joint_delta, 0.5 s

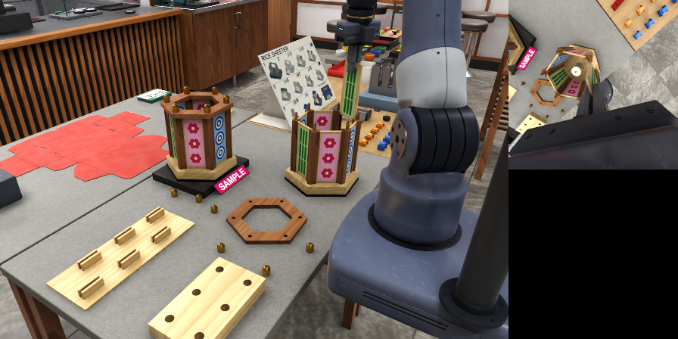R joints 54 30 76 1 73 -26, 340 -386 328, 2 -1 -100, -48 -88 0, 4. Torso joints 588. Base. Camera -20 666 628, 47 -73 -49, -84 -54 -1

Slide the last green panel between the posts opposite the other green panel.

R499555557500389500496 B500500500
